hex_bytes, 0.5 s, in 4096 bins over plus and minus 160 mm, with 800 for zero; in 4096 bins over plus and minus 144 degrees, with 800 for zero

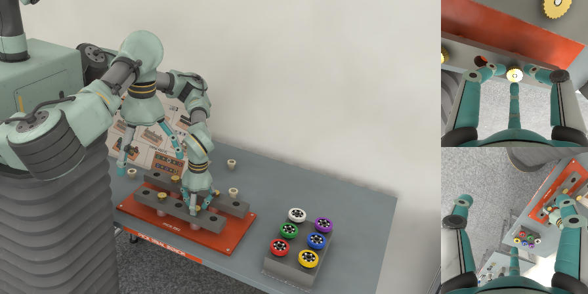R -142 525 824, 0 100 0, 45 0 89, 142, tips 0 -82 147, 71 41 147, -71 41 147. L -23 876 1069, 0 100 0, 94 0 35, 36, tips 0 26 146, 22 -13 146, -22 -13 146. Base. Camera 971, 3 52 86, 100 -6 0

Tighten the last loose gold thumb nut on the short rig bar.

8008008008008008000008008008008008008008008008008097F67FB8068005CEC0C80080A8138227E28147E07F3814800800800
